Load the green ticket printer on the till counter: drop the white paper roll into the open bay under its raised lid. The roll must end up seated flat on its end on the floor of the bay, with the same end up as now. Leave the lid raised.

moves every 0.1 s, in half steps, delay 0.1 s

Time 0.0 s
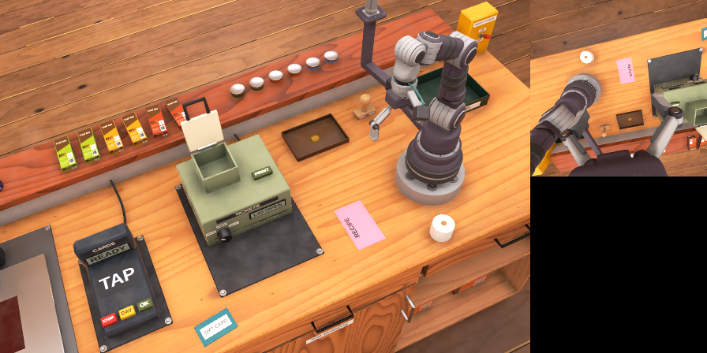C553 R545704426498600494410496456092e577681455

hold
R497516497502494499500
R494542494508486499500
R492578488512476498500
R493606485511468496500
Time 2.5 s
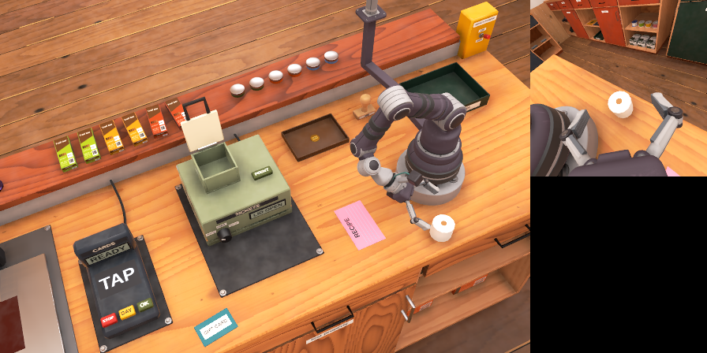C553 R574769419581550469464501407092e544704440

R510512505
hold
hold
hold
R508518499502500499484
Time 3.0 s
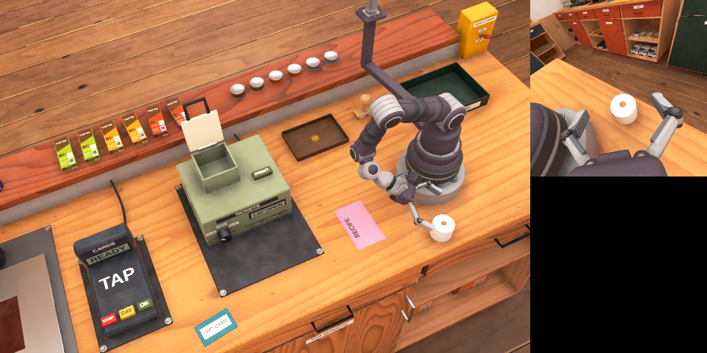C553 R575770420582547468464500407092e543707440

R518536496
R525552494
R527554492
R523546493
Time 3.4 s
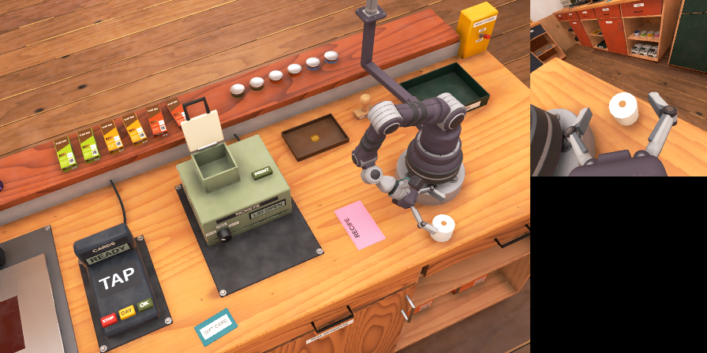C553 R578776419583547469465500406078e541713437

R517534495501500502460
R511522496501500502460
R506512498498500501460
R501506497498500501460
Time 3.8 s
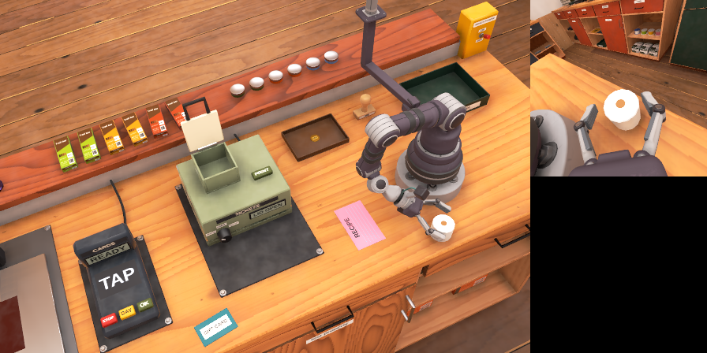C553 R581782418583547469465500406062e541717436

R500502500500500500460
R500500500500500500460
R500500500500500500490
R500500500500500500490
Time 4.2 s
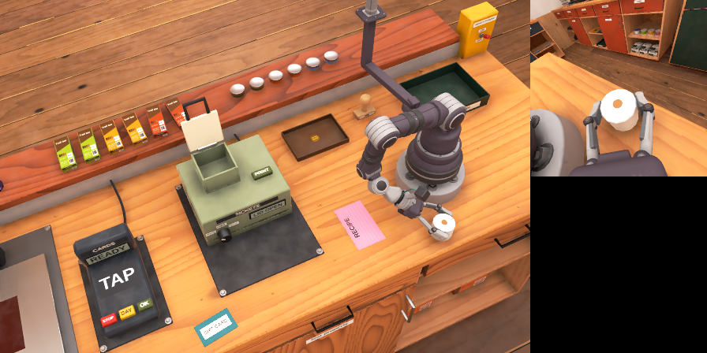C553 R581783418583547469465500406050e541717436

R500500500500500500490
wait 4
R495486497501512496500
R486470494501528491500
R456452487503546489500
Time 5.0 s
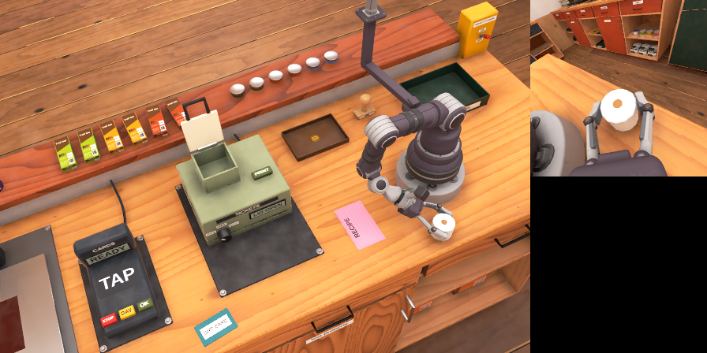C553 R581781418581545464459501409050e540716437

R424444480501558491500
R397442480501564496500
R381446483499566498500
R372452488501568502500
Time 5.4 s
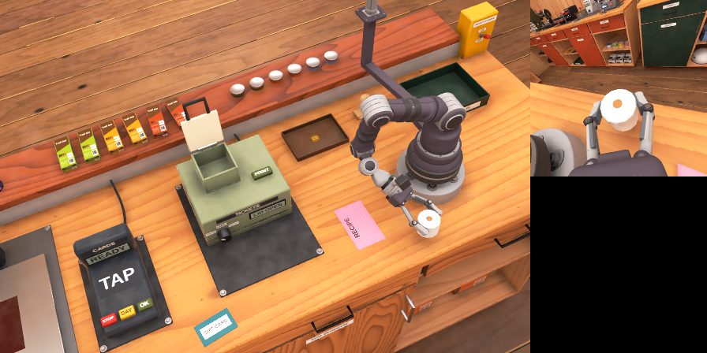C553 R566771415566543438430504429050e539709449

R368456494501568502500e507468575
R366458501501568504500e512470570
R366458509501568504500e516472562
R366456515501568504500e519472555
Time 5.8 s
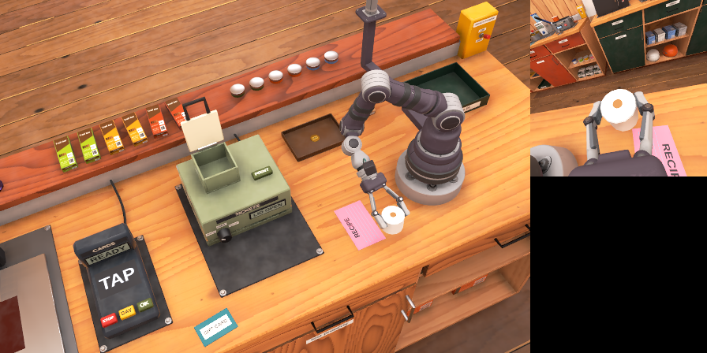C553 R543764414536545418408503461050e540704460

R368454521501570504500
R371452528501570504500
R374450534503570503500
R379448541501570504500
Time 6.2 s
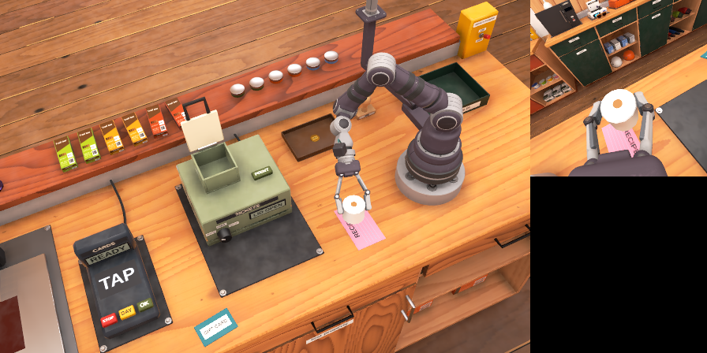C553 R521756419501546411400502500050e544700467

R382448546501570504500
R387446555501572504500
R393446559501572502500
R399448566501572502500
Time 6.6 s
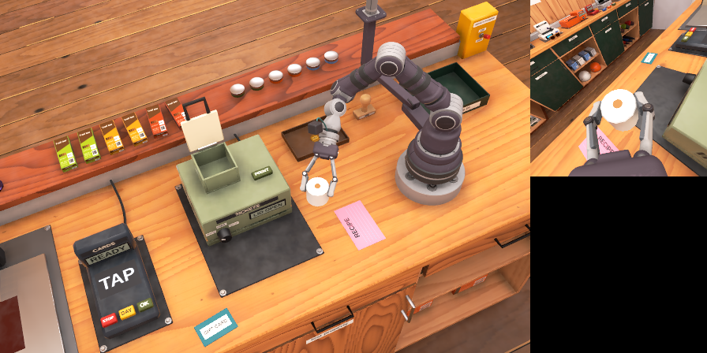C553 R502747427465547419408500540050e549694468

R405452570501570502500
R410456575503570501500
R415458577503570501500
R422462577503572501500
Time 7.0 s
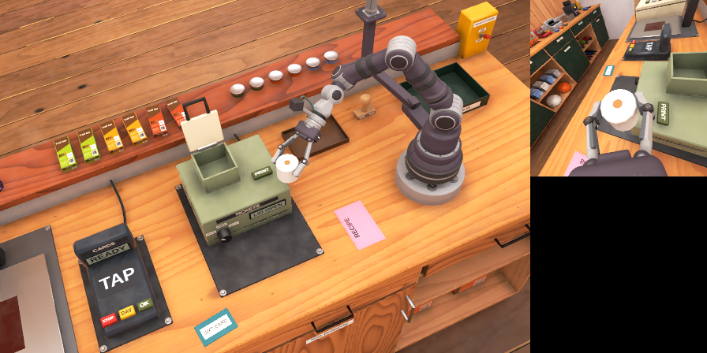C553 R486740440436548440432500573050e553691466

R429466575501570502500
R441472565499568503500
R449478552499562503500
R463484535499554503500
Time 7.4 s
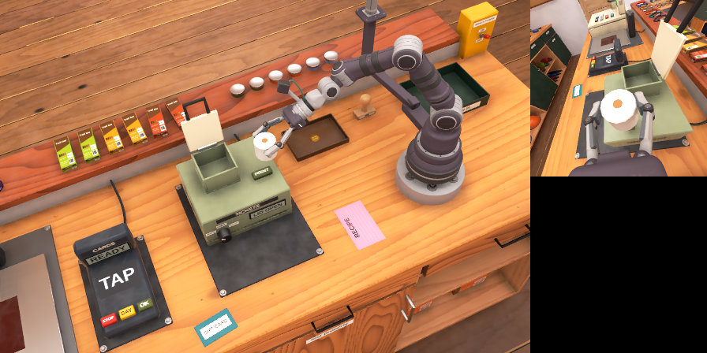C553 R476735451417548470465500594050e555689463

R473490519498544501500
R486494509
R492496502500514500500
hold
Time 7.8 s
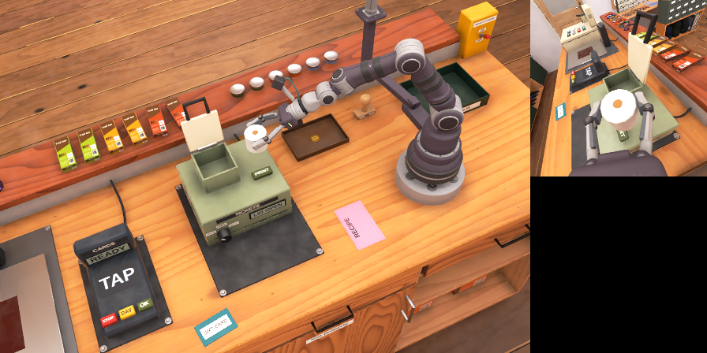C553 R472733454413547485484500599050e555689461

hold
hold
R477500495
R453502490
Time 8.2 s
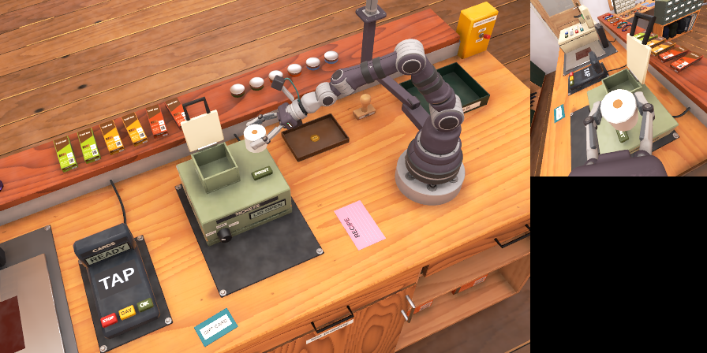C553 R471733454413547487485500599050e555689460

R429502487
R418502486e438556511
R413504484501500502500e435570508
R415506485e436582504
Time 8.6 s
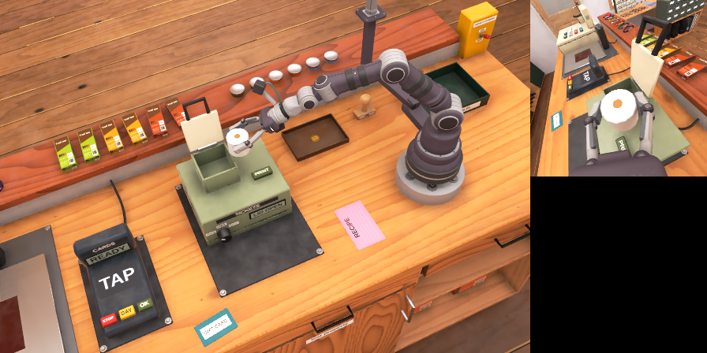C553 R460734451413548486484500599050e548694461

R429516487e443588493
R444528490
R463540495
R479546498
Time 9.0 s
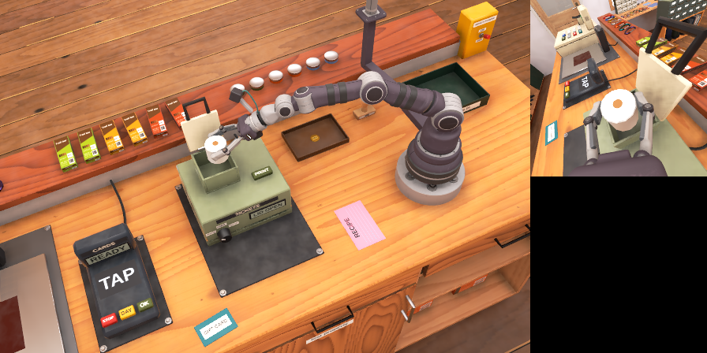C553 R448737449413547487485500599050e538709460

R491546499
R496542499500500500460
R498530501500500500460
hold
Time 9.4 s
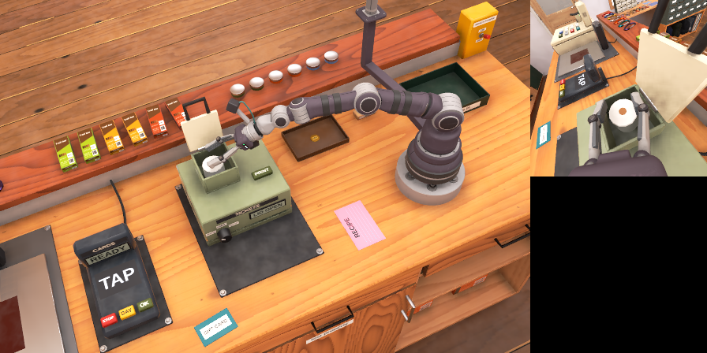C553 R446744449413547487485500599040e535716460

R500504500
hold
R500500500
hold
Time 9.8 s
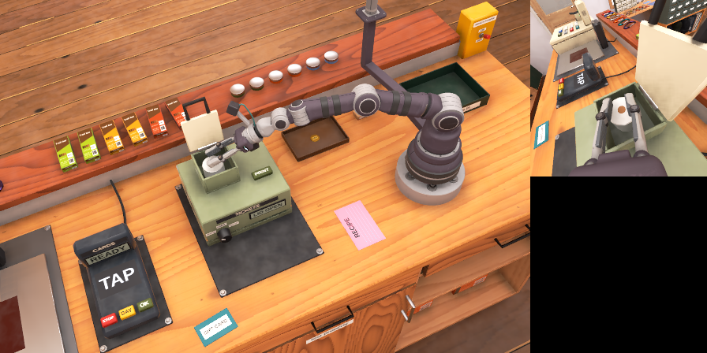C553 R446746449413547487485500599013e535717460

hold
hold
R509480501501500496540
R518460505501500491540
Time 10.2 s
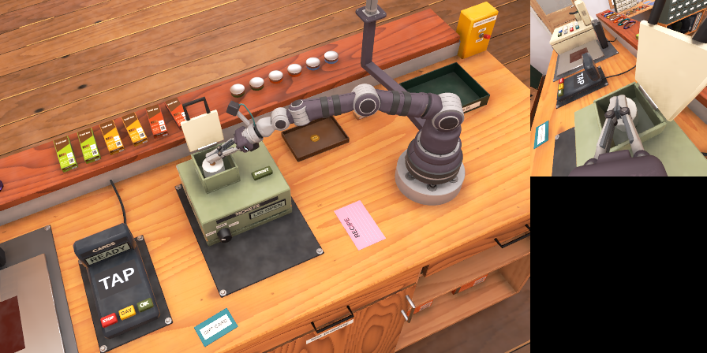C553 R447745449413547487485500599000e535716460

R536440507501500485540
R550432507502500480540e533430519
R564432509503500478540
R570436509503500478540
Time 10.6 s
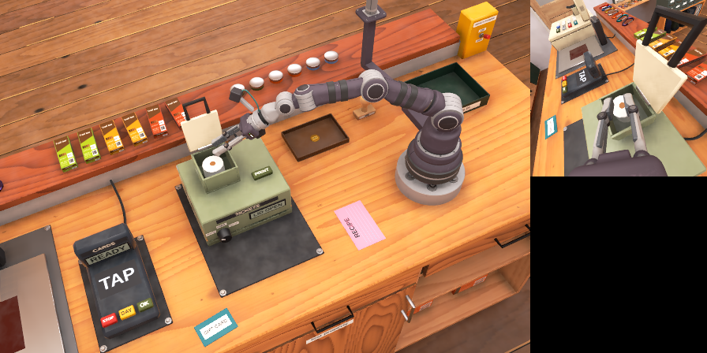C553 R454734450418556487485500599027e540705462

R568446508505500482540
R559458508503500484540
R539474504501500489540
R520488502500500494539
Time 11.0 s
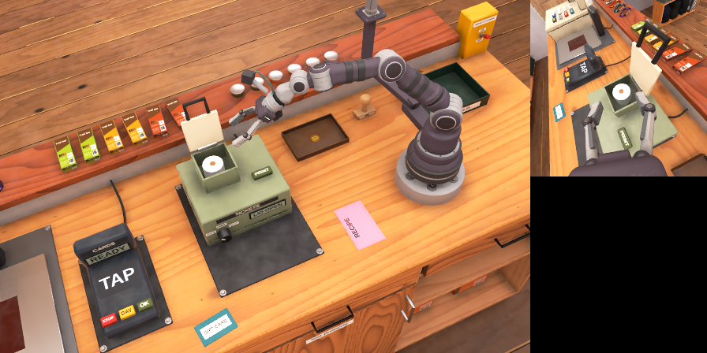C553 R464727452423563489485500599058e546697464

R506498500
hold
hold
hold
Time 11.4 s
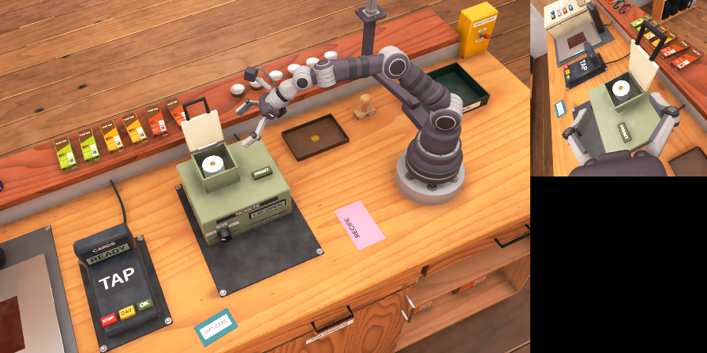C553 R465726452424564489485500599092e548695464

hold
hold
hold
hold
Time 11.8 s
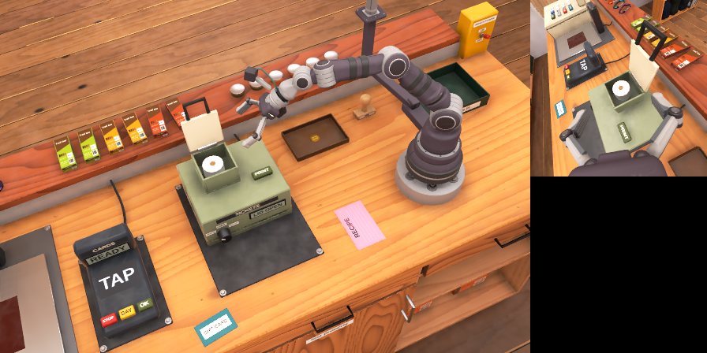C553 R465726452424564489485500599092e548695464

hold
hold
hold
hold
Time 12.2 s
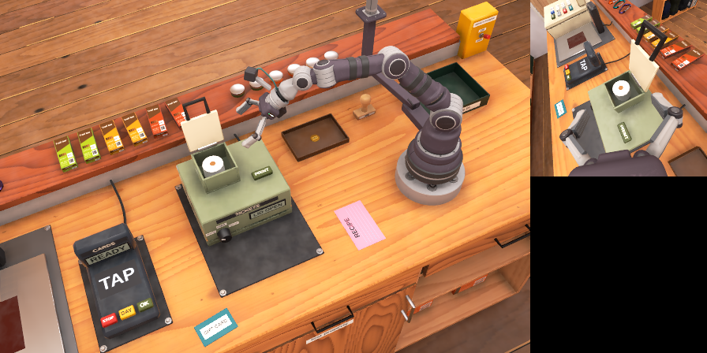C553 R465726452424564489485500599092e548695464

done
